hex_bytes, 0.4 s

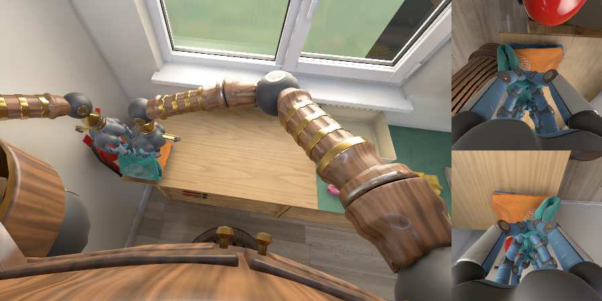R -317 781 416, -19 98 3, -77 -13 -63, 11, tips 0 -10 179, 13 3 180, 0 20 176, -16 3 178. L -438 779 424, 11 99 0, -62 7 78, 9, tips 0 10 178, 12 -2 180, -1 -19 175, -16 -3 178. Base. Camera 1780, 0 88 47, 100 0 0

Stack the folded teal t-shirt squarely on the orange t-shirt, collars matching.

7537028E5772725811FFF8008008008008008008008008008008008007308E78F07128AA807FFF800800800800800800800800800800800800800800800
